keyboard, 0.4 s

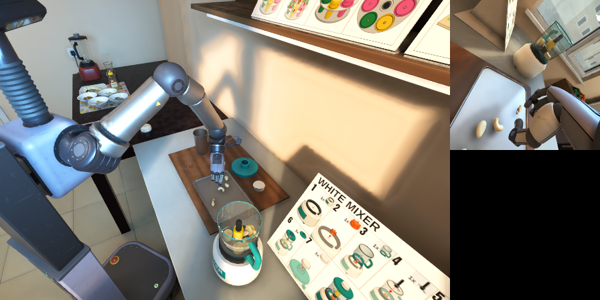R -22 644 615, 0 100 -1, -4 -1 -100, 15, tips 15 20 90, 14 58 91, 5 37 62, -8 34 55. Base. Camera 726, 0 62 78, 100 1 0

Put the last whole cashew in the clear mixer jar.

> a6 f27 w8
